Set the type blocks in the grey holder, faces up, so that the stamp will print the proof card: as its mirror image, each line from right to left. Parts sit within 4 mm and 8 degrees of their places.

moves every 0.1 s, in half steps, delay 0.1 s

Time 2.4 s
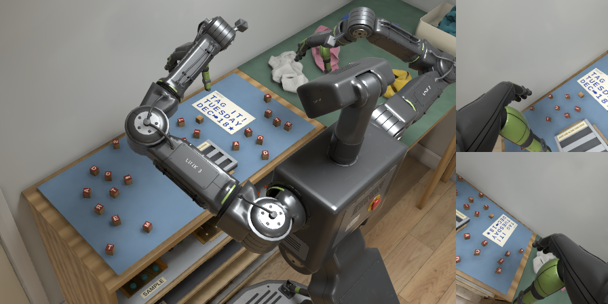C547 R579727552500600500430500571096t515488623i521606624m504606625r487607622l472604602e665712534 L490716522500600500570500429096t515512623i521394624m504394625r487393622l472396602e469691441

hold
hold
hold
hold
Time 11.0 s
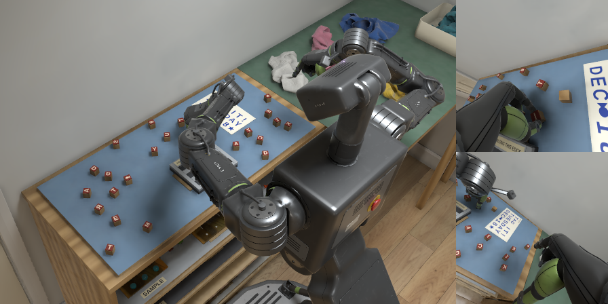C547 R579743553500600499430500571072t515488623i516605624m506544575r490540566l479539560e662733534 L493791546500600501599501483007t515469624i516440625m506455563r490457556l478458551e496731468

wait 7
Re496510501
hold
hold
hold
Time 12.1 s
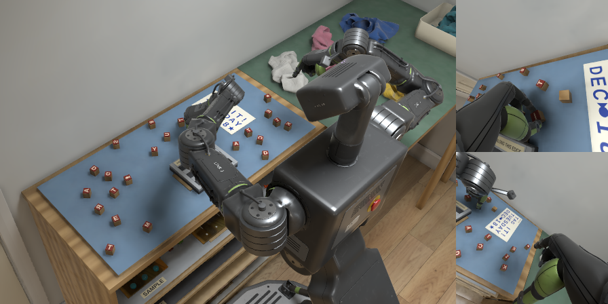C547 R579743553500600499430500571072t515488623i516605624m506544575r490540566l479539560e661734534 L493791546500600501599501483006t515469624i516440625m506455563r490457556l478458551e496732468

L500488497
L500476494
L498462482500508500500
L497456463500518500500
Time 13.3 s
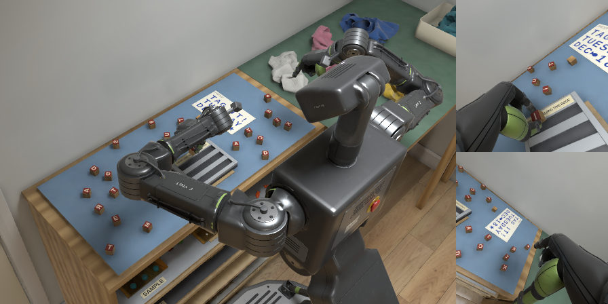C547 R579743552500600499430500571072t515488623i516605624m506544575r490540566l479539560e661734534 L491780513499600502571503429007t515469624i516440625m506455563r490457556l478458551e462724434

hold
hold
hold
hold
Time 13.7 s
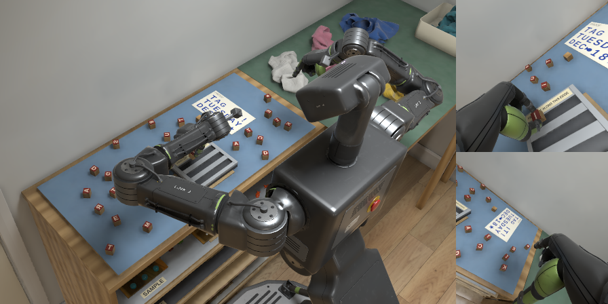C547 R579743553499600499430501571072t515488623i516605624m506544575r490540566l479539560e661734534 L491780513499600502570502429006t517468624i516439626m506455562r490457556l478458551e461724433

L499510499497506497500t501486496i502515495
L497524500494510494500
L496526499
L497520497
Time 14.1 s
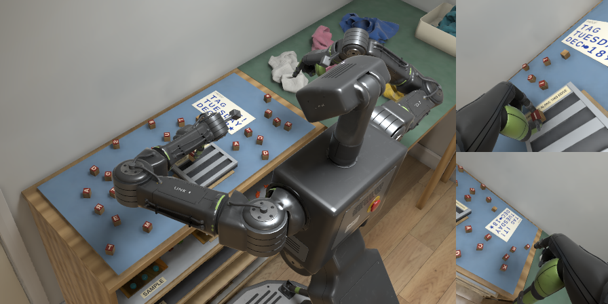C547 R579743553500600499430500571072t515488623i516605624m506544575r490540566l479539560e661734534 L491784513501600499567499426006t517469624i515439626m506455562r490457556l478458551e461726433

L500514497
L501512499e501502501
R500498497 Le503496506
L500502497
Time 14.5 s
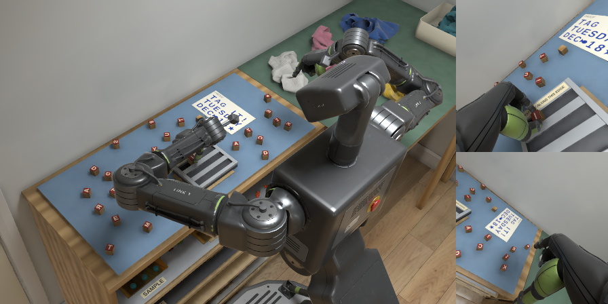C547 R579743553500600499430500571072t515488623i516605624m506544575r490540566l479539560e661734534 L491787513501600499567499426006t517469624i515439626m506455562r490457556l478458551e461727433

hold
Lt500485495
hold
Re492512503
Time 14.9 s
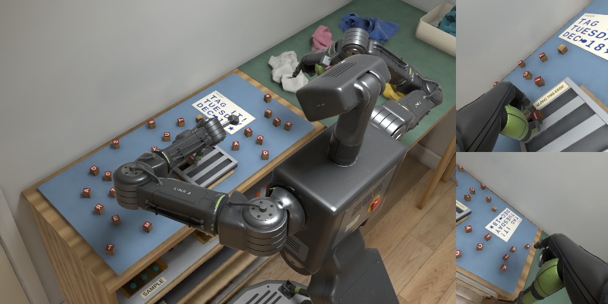C547 R579743553500600499430500571072t515488623i516605624m506544575r490540566l479539560e661734534 L491787513501600499567499426006t516469624i515439626m506455562r490457556l478458551e461727433

Re483522506
Re480528506
R493502499t500511501i499489501 Lt500493498i501508498
R482508499e493494507 Lt501500500i500501500
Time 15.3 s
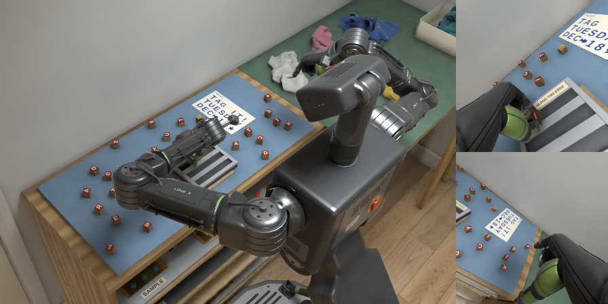C547 R579743553499600499430500571072t515488623i516605624m506544575r490540566l479539560e658739535 L491787513501600499567499426006t516469624i515439626m506455562r490457556l478458551e461727433

R463516500t500513501i500487501e492476514 L500496497t500502500i500498500
R445526505t500512500i500487500e471490524 Lt500504500i500496500
R432534506500498500500t500513500i500487500e442526530 L500494497t500507500i500492499m500500502r500501502l500501501
R415540507t500513500i500488500e417546534 L500486500t499506500m500501507r500500504l500500503
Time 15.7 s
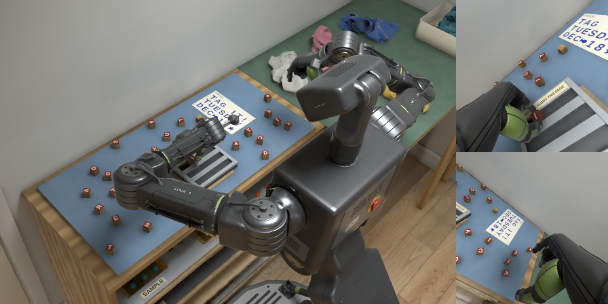C547 R570748554500600499430501571046t515504624i515587625m506544575r490540566l479539560e651738540 L491787513501600499567499426011t516472624i515436626m506455562r490457556l478458551e461727433

R401548510501498501500t500512500i500488500e407552529 L499476499t499503500i500496500m500501505r500501505l500501504
R397552508503498500500t500511500i500488500e404550521 L486472495499494501500t499500500m500500506r500503505l501503504
R397554508t500509500i500495500e403550511 L467472488497486503500m500500506r500503504l501502505
R397552508501498501500t500508500i500495500 L433482480494472506500r500502503
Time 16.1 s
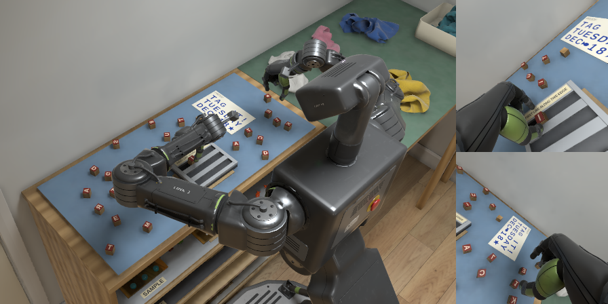C547 R548759557500600499428501570025t515519624i515572625m506544574r490540566l479539560e629749545 L488782512500600499570499428017t515476624i515430626m507456569r490459562l478461556e461723432

R397554508t500500499i500496500r500500499l500500499 L402492474493458507500m500501503r500500502
R398554510501498501500t500501500i500497500 L384498470490450507500m500500502r500500502l500500502
R398554510501498501500t500503499i500497499 L375500468487446507500e496488493
R398554510501498501500t501509499i501493498m500500497r500501498l500500498 L372498468486446509500r500500502
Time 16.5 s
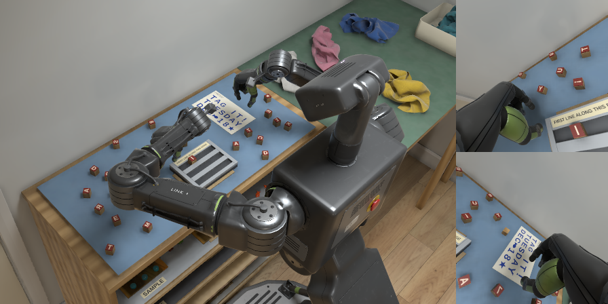C547 R525771559500600499427501568019t515522624i515569625m506544574r490540566l479539559e610756544 L466781507498600492589498454017t515476624i515431626m507457574r490460565l478461559e459722429

R400554511500498500500t500501500i500499500m499500500r500500501l501500500e412524476 L372498468486446509500
R404552510501498501500t500503500i500495500m500500499r500501500 L377508469487448504500
R411550508501498501500t499497501i499504501m500500502r500500501l500500501 L385520472487452502500
R435538506m500500501 L415522478490464502500
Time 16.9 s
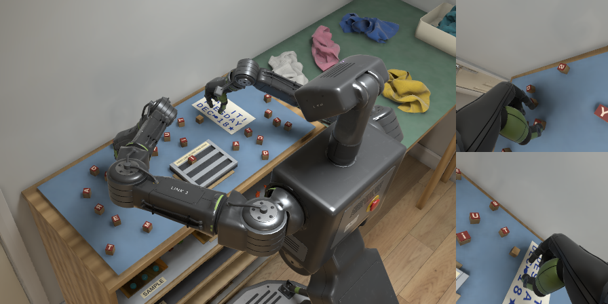C547 R503782562500600499426501567013t515527624i516565625m506543573r490540565l479539559e591759539 L438783500500598481600499494017t515476624i515431626m507457574r490460566l478461560e460723432

R462522505 L452516486494478503500
R486510503t500499500 L482508493497490503500
R500502500 L497500497
L501498499
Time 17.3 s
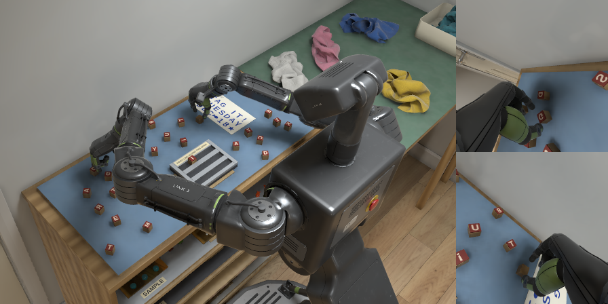C547 R495787563500600500426500567016t515525624i515569625m506543574r490540566l478539559e587759537 L428786497502597477600500509017t515476624i515431626m507457574r490460566l478461560e462724435

hold
hold
hold
R503498500 L503498500
R503498500 L504498501
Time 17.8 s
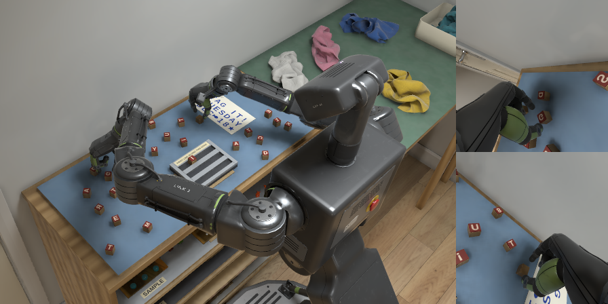C547 R495787563500600500426500567016t515525624i515569625m506543574r490540566l478539559e587760537 L428786497502597477600500508017t515476624i515431626m507457574r490460566l478461560e462724435

R503498500
hold
hold
hold
R500514500t500505500i500496500 L501512499500502500500t500495500i500506500
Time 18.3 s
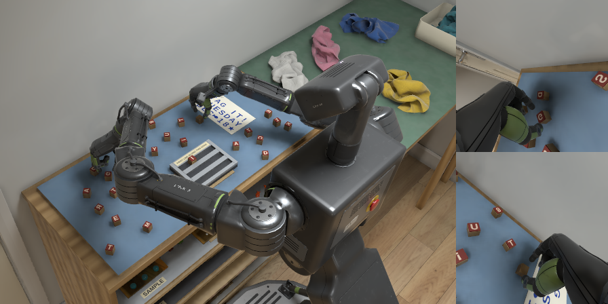C547 R495787563500600500426500567016t515525624i515569625m506543574r490540566l478539559e587760537 L428786497502597477600500508017t515476624i515431626m507457574r490460566l478461560e462725435

R499528501 L501524499500506500500
R500524500500498500500i500496500 L501522499t500495500i500506500
R501512499t500504500i500495500 L500510497t500496500i500507500
R501504499t500504500 L501502499t500496500i501506500
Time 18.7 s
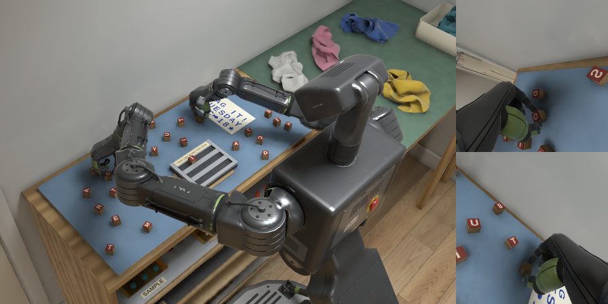C547 R495792564500600500425500566010t515530624i515565625m506543574r490540566l478539559e588761536 L428791497502597476600500506009t515471624i515436626m507456574r490460566l478461560e462727435

Ri500495500 Lt500501500i500503500
Rt500502499i500497499 Lt500495498i501506497m500500499r500500499l501500499
Rt501507498i502492498m500500498r500500499l501500499 Lt501489497i501511496m500500497r500500497l501500497
R501496499t501513496i502487496m500500497r500500497l501500497 Lt501484495i502514495
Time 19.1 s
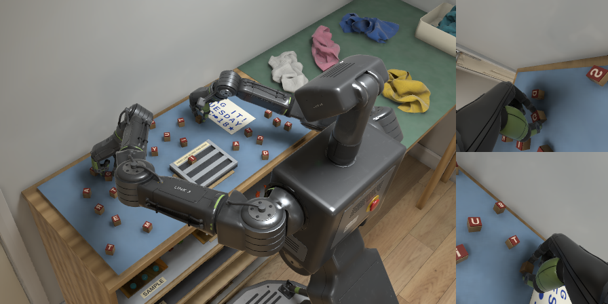C547 R495792564500600500425500566008t515531624i515563626m506543574r490540566l478539559e588761536 L428791497501597476600500506007t515471624i516440625m507456574r490460566l479461559e463727435

R501486499t501514496i502487496 Lt502485496i502513496m500500497r500500497
R501476496t502515496i502486496m500500497r500500497 Lm500500497r500500497l501500497
R503464483m500500497r500500497l501501498 Li502514495m500500497
R502456463501502501500m500500497l501501498 Lm500500497r500500497
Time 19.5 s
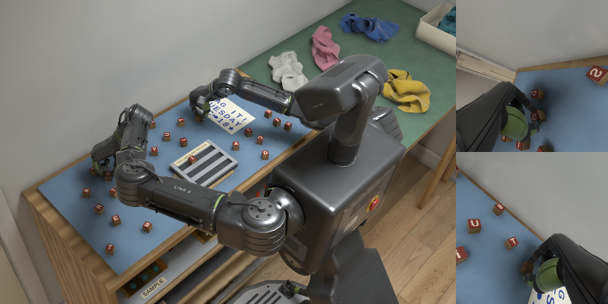C547 R495789563500600500425500567006t515532624i516562626m506544571r490540562l479539556e587760537 L428791497501597476600500506006t515469624i516440625m507456570r490460562l479461556e462727435

R502452432t501514496i502486495m500500497r500500497l501501498 Lm500500497r500500497l500500498
R502454401500504500500m500500497r500500497l500500498
R503472383 Lm500500497r500499497l500499498
R503490377501504499500m500500497r500501497l500500498e473518473
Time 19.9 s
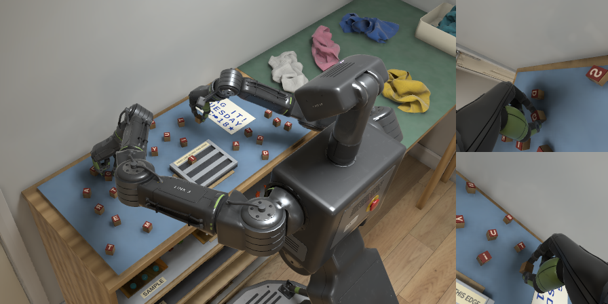C547 R495779546499600500427499568006t515532624i516561626m506544567r490540559l479540554e584762534 L428791497501597476600500506006t515469624i516440625m507456567r490461559l479461553e462727435

R503498380501504499500e469518469 Lm500500497
R501500390500504500500m500500497l500501498e467516468 Lr499499499l500499499
R503508419e477506480
R502512452m500501498r499501499l500501499e490496496 Lm500499499r500499499
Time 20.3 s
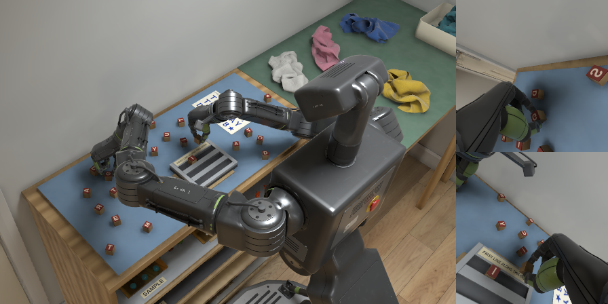C547 R496779521499600501429498570006t515532624i516561625m506544564r490541557l479541552e578765528 L428791497502597476600500506006t515469624i516440625m507456564r490459557l479459552e463727435

R501508479e496494501
R501502493e499496501
Rt502514495r500502499l500501500 Lr500498499l500499499
hold
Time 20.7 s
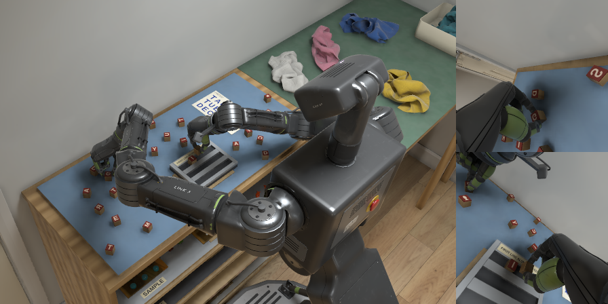C547 R496781517499600501429499570006t515532624i516561625m506545563r490542556l478541551e578765529 L428791497502597476600500506007t515469624i516440625m507455563r490459556l478459551e463727435

R503500500500502500500
R501514499500506500500
R503526497497508500500
R501526496499506501500
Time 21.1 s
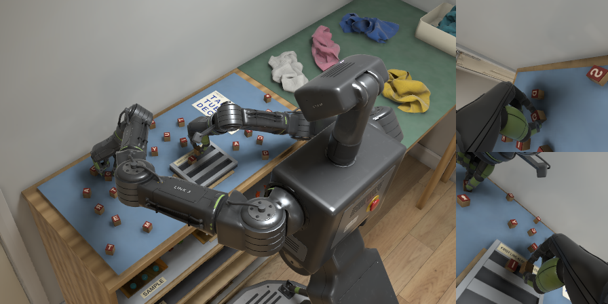C547 R496785517499600500431500573007t515532624i516561625m506545563r490543555l478542551e578766527 L428791497502597476600500506007t515469624i516440625m507455563r490457556l478458551e463727435

R499520496
R499516496
R500512497
hold
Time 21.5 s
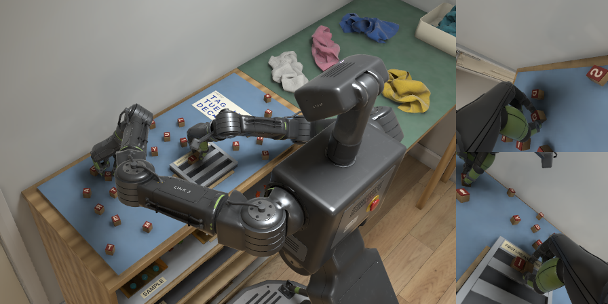C547 R495788516499600500432499573006t515532624i516561625m506545563r490543555l478542551e579768526 L428791497502597476600500506007t515469624i516440625m507455563r490457556l478458551e463727435

hold
Rt501511497i501490497 L501488499
Rt500504499i500497499 L501476499
Rt500499500i500501500 L500462500
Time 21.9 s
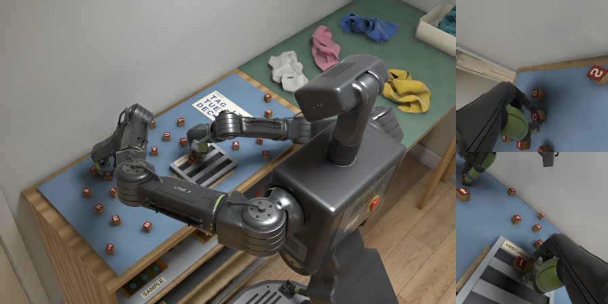C547 R495788516499600500432499573007t515531624i515561625m506545563r490543555l478542551e579768526 L428790497501597476600500506007t515469624i516440625m507455563r490457556l478458551e462726435

R503496500t500497500i500503500 L503456500
R503486500t500495500i500505500e492488509 L503454500e497472500
R503474503500502500500t500494500i500506500m500499505r500498504l501498503e489478517 L501456499
R516468510501510499500t500496500m500499504l500499503e492472520 L501472499
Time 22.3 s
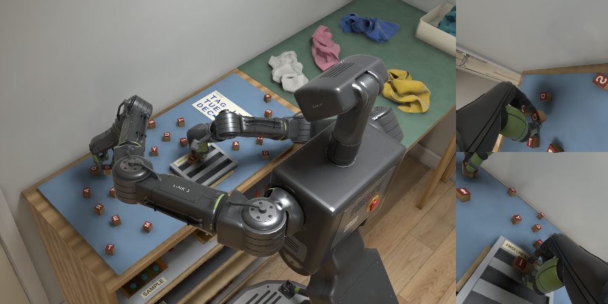C547 R495787516499600500432499574013t515528624i515565625m506545563r490543556l478542551e578766528 L428781497501597477600500506007t515469624i516440625m507455563r490457556l478458551e461720434

R531468519503522497500m500500506r500498507l500499504e497478517 L504490499500502500500
R547480532501534496500m500500506l500499502 L508498500500508500500
R560492542503544494500m500500506r500500503l501498504e516490518 L511498503500514500500
R566496544504548493500m500500505r500500502e521432562 L516496504500520500500
